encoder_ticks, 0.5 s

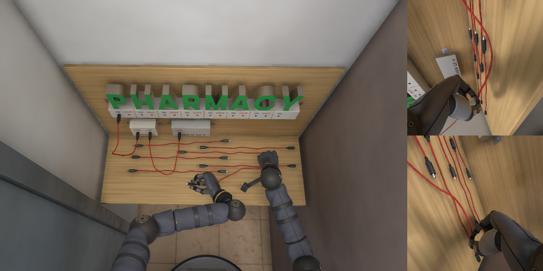R joints 19 17 -22 95 -1 -76 -5, 576 -241 44, 4 -44 -90, 94 31 -11, 1, tips 14 36 125, 16 58 126, 6 45 63, -10 43 56, -22 41 51. L joints 45 1 -87 78 -13 -115 42, 497 64 59, 7 85 -52, -100 9 0, 0, tips 13 -36 124, 16 -58 125, 7 -44 66, -10 -40 58, -21 -40 53. Torso joints 802. Base. Camera 190 21 1287, 39 1 -92, 2 -100 0
2269,2239,1798,3125,2042,1189,1991,1,14,36,125,16,58,126,6,45,63,-10,43,56,-22,41,51,2554,2062,1062,2933,1896,741,2523,0,13,-36,124,16,-58,125,7,-44,66,-10,-40,58,-21,-40,53,802,0,0,2048

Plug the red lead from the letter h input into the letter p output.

2308,2207,1683,3164,2079,1119,1865,0,15,46,121,18,47,122,6,45,63,-10,43,56,-21,41,51,2645,2227,1022,3175,1972,785,2323,0,16,-46,121,17,-50,123,7,-45,62,-11,-42,56,-22,-41,51,802,0,0,2048
